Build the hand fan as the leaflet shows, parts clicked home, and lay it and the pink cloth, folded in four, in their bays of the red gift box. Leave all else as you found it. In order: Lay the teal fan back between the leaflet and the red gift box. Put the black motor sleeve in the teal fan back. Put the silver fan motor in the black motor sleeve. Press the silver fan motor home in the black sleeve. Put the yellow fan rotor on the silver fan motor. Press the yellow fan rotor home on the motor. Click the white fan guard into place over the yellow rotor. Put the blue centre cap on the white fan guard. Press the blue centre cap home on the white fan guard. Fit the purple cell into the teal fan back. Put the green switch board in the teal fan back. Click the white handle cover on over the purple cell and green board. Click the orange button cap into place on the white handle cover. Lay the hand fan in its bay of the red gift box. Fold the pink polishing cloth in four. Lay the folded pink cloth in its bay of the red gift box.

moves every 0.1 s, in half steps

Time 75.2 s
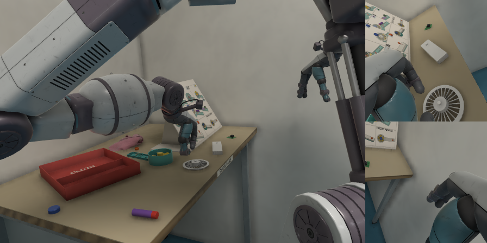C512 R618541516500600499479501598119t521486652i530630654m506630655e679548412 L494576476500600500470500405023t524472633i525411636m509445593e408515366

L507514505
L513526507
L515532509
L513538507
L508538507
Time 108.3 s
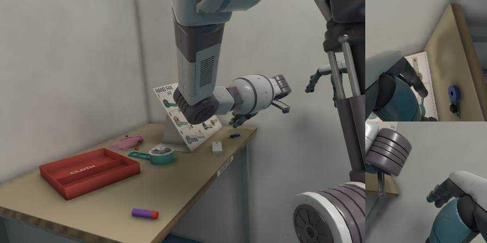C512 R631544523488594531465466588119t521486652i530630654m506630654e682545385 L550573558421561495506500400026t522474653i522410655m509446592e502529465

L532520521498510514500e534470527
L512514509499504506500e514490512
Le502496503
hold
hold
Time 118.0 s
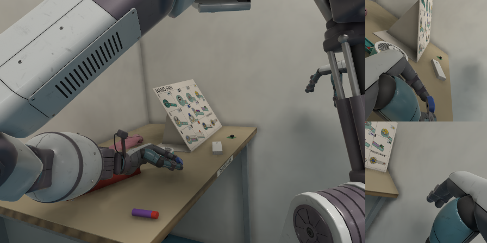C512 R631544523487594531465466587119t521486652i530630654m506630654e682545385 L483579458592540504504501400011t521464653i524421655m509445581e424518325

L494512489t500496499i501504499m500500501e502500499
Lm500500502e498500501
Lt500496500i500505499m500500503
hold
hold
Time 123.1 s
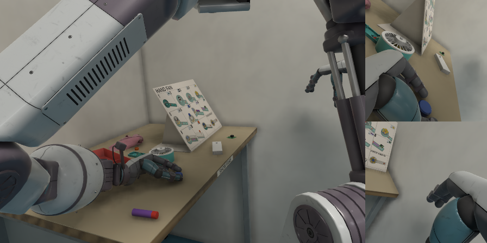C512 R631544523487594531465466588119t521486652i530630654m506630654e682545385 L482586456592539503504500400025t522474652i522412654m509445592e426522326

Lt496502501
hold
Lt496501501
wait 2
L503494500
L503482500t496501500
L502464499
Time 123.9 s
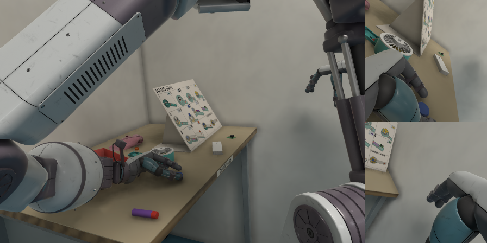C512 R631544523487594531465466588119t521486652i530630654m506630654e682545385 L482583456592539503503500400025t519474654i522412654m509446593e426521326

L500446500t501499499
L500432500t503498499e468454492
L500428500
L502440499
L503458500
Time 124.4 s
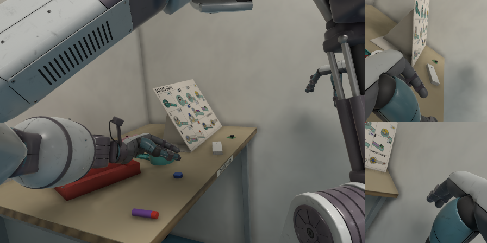C512 R631544523487594532465466587119t521486652i530630654m506630654e682545385 L482568456592539503504500400023t521472653i522412654m509446593e419510324

L503478500
hold
hold
hold
Lt500501501i499498501
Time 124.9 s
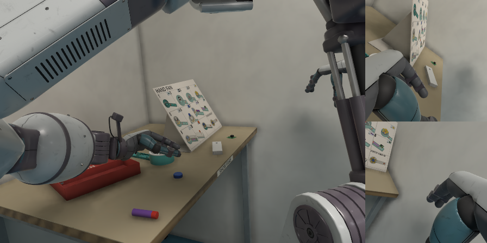C512 R631544523487594531465466587119t521486652i530630654m506630654e682545385 L483566456592539504504500400023t521472653i522412654m509446593e418509324

Lt500510502i499488502
Lt500524502i499475502
Lt501534499i500466498
Lt500531497i500472496
hold
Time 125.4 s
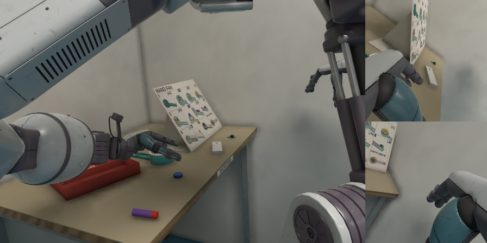C512 R631544523487594531465466587119t521486652i530630654m506630654e682545385 L483566456592539504504501400080t521510653i521373653m509446593e418509324

hold
hold
hold
L498500501499504506500t500492501i500503501
L498502501500506513500t500488502i500507502
L497502502500512526500t500487501i500509502
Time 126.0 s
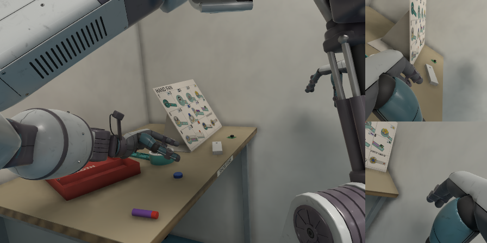C512 R631543523487594531465466587119t521486652i530630654m506630654e682545385 L482567456590544501501501400073t521504653i521376654m509446593e416507325

L498506501500518536500t500489500i500510501
L500506503503524546500t500490500i500510500e417398575
L502508503505526552500t500490500i500510500
L500506503508528555500t500491498i500510500
L500508500509528554500t501490491i500510497
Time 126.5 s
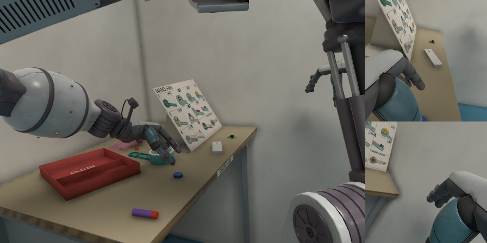C512 R631544523488594531465466588119t521486652i530630654m506630654e682545385 L481570456562577486479500402048t521488652i521393655m509446593e398483344

L502508499514528553500t502489484i500510491e474454551
L502508496516528553500t503491483i502509486e494496522
L502512496519528554500t502494489i503508484e505524503
L500516497522528551500t501494495i503509490
L499520498521526547500i500499502
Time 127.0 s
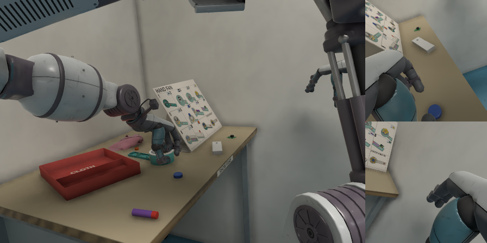C512 R631544523488594531465466588119t521486652i530630654m506630654e682545385 L479574456520598491455500411026t525474634i525409636m509446593e396481350

L499520498521522540500t500494499i499500504m500500497
L499516498515516529500t499502500i500501498m500499500
L500512497510510520500t500501500i501503495m500500501
L500506497506506511500t500501500
Lt500499500i500502499
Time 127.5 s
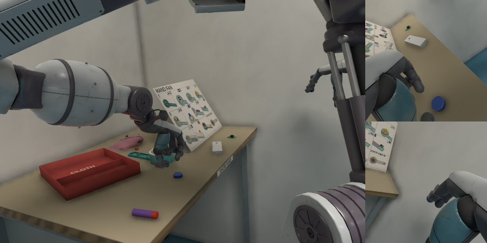C512 R631543523487594531465466587119t521486652i530630654m506630654e682545385 L478577456500600500446500416024t524472633i525410636m509446593e398489348

Li500503499m500500499
L500502500i500501500m499500500
Li500501500m500500501
L501504502m500500501
L505508503
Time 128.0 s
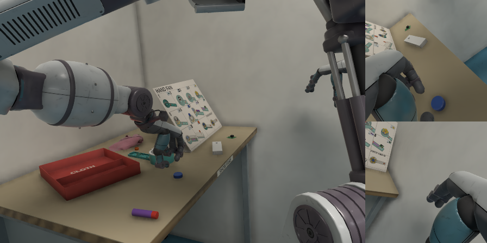C512 R631544523487594531465466588119t521486652i530630654m506630654e682545385 L479578456500600500446500416022t524472633i525412635m508446593e398489348

L509518505
L513528507
L515536509
L512540506
L507538505
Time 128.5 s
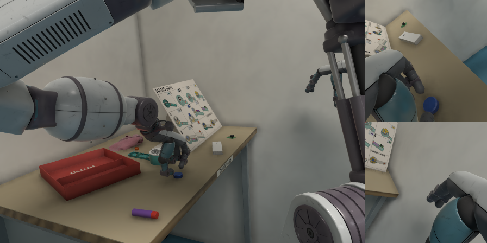C512 R631544523487594531465466588119t521486652i530630654m506630654e682545385 L482586457500600500446500416022t524472633i525412635m508446593e403499347

L504534502
L503526500
L499516498
L499510498
Li500499501
hold
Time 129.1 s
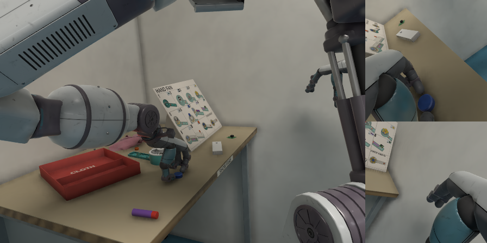C512 R631544523487594531465466588119t521486652i530630654m506630654e682545385 L482590458500600500446500416022t524472633i525413634m508446593e405503347

hold
L500506497
L500504497t500498501i500500502
Lt500495500i500504501
L500504497t500492500i501507501
Lt500490500i501511501
L499504496t500492500i501511501
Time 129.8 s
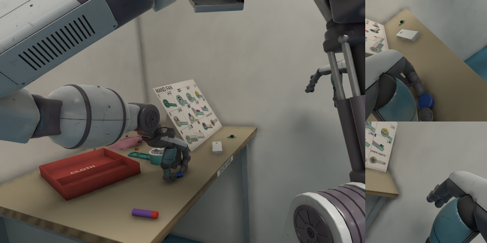C512 R631544523487594531465466588119t521486652i530630654m506630654e682545385 L482589458500600500446500416011t524464634i526419635m508446593e405503347

Lt500504499i500499500m500500499
Lt501503498i501501498m500500498
Lt501499497i501504497m500501496
Lt501496498i501505498m500501496
Lt500495499i500506499m500500496
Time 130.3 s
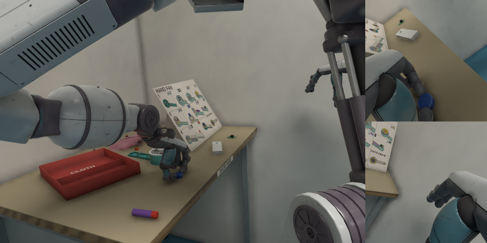C512 R631544523487594531465466587119t521486652i530630654m506630654e682545385 L482590457500600500446500416012t525465632i526420633m508446589e405503347

L500500500t500495499m500500496
L500492500i501506499m500500496
L498484501t500494499i501506499m500500496
L494468512i501507498m500500496
L487454525m501500496
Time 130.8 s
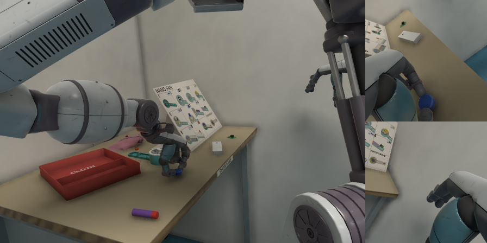C512 R631543523487594532465466587119t521486652i530630654m506630654e682545385 L481585459500600500446500416011t524465633i526421635m508446583e404501347

L477444546
L469440565t501496498i501505499m500499497
L461446579t500497499i500503500
L455454589m500499500
L453468593
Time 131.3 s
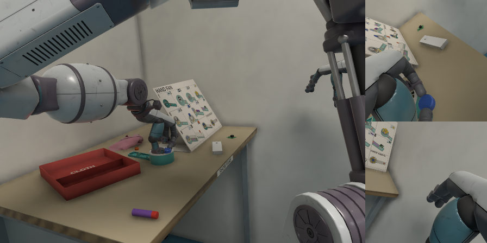C512 R631544523488594531465466588119t521486652i530630654m506630654e682545385 L472572477500600499446499416012t524465633i526421636m509445580e400499358

L453480593i501505498
L459490583t501496498i501505497
L464496571t501495498i501506497m500499499
L475500553t501494498
L483500534i501507498
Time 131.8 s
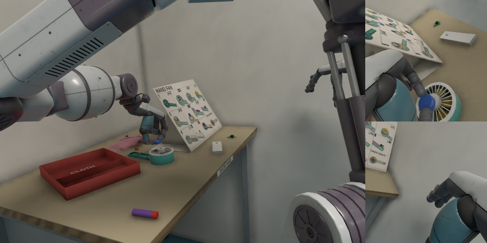C512 R631544523488594531465466588119t521486652i530630654m506630654e682545385 L463571495500600499446499416012t524465633i526421635m509444579e403506371

L492500516t501493497i501507497
Lt501495498i501505498m500500499
L500500500t500497499i500503499m500501500
Lm500501501
Lm500501502
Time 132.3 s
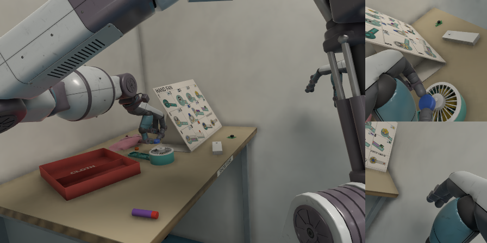C512 R631544523487594531465466587119t521486652i530630654m506630654e682545385 L463570496500600500446500416012t524465634i526421635m509445580e403507372

Lm500500502
hold
L503502500
L508504501
L515508503
L518512504
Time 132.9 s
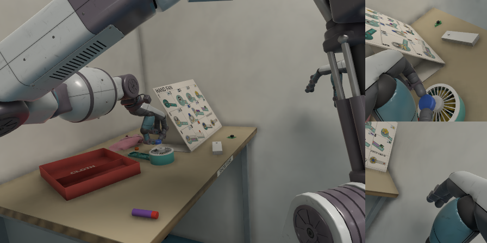C512 R631544523487594531465466588119t521486652i530630654m506630654e682545385 L464571496500600500446500416012t524465634i526421635m509445581e404509373

L515516503
L510518503
L506516501
L503514500
L500510500
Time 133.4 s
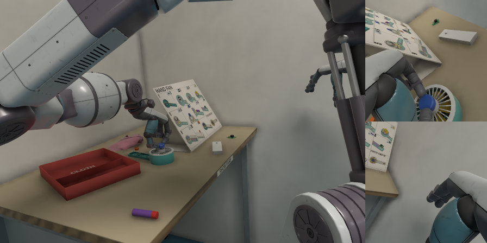C512 R631544523487594531465466588119t521486652i530630654m506630654e682545385 L467575497500600500446499416012t524465634i526421635m509445581e406512373

L500506500
hold
hold
L500504500
L500506500
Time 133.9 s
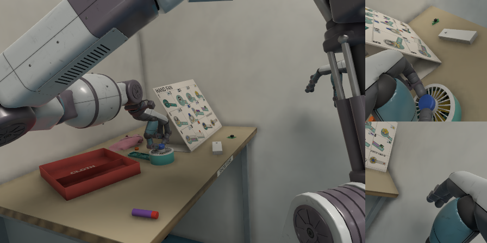C512 R631543523487594531465466587119t521486652i530630654m506630654e682545385 L467576497500600500446500416012t524465634i526421635m509445581e406512373

L500508500
L500510500
Lt501496498i501504498m500500499
Lt501495498i501505499
Lt501494498i501505499m500500498
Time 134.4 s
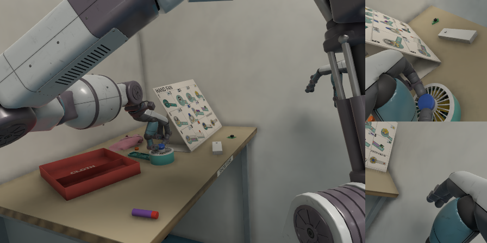C512 R631544523487594531465466587119t521486652i530630654m506630654e682545385 L467577497500600500446500416012t524465633i527422634m509445580e406512373

Li501506499
Lt501494498i501507497
L500500500
hold
hold
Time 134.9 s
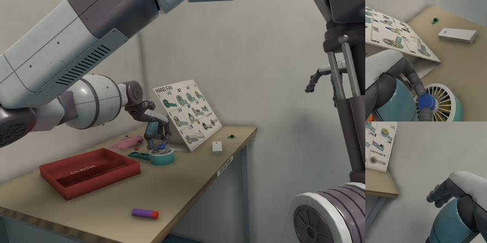C512 R631544523487594531465466588119t521486652i530630654m506630654e682545385 L467577497500600500446499416011t524465633i526422635m509445579e406513373

hold
L500500500
hold
hold
hold
Lt500496499i501505499
